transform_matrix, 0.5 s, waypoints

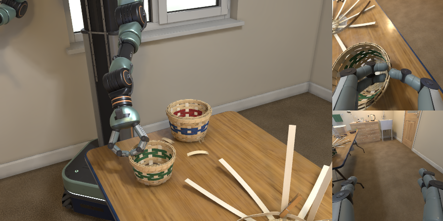R 515 -255 218, 78 45 -43, 50 -87 -1, 126, tips 0 -75 146, 12 74 147, -12 74 147. L 660 478 72, 55 36 -75, 33 -92 -21, 2, tips 0 11 129, 12 -7 130, -12 -8 130. Camera 1407 856 652, -84 -30 -46, -32 95 -3
right matrix: 0.377 0.500 0.780 0.515 0.208 -0.866 0.455 -0.255 0.902 -0.010 -0.431 0.218; gripper: 0.126; thumb: 0.000 -0.075 0.146; index: 0.012 0.074 0.147; middle: -0.012 0.074 0.147
left matrix: 0.769 0.329 0.548 0.660 0.135 -0.922 0.364 0.478 0.625 -0.206 -0.753 0.072; gripper: 0.002; thumb: 0.000 0.011 0.129; index: 0.012 -0.007 0.130; middle: -0.012 -0.008 0.130

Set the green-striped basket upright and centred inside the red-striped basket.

right matrix: 0.377 0.500 0.780 0.514 0.208 -0.866 0.454 -0.254 0.902 -0.009 -0.431 0.219
left matrix: 0.769 0.329 0.548 0.659 0.135 -0.922 0.363 0.479 0.624 -0.205 -0.754 0.092; gripper: 0.000; thumb: 0.000 -0.005 0.118; index: 0.012 0.005 0.122; middle: -0.012 0.005 0.122
